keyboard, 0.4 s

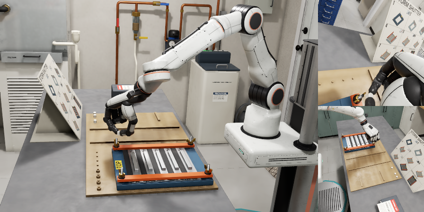R -114 558 1222, 0 100 0, -82 0 57, 0, tips 24 51 155, 26 80 156, 10 64 89, -14 61 79, -31 59 72. Base. Camera 645, 2 34 94, 100 -5 0

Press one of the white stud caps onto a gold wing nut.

> a4 f3 s6
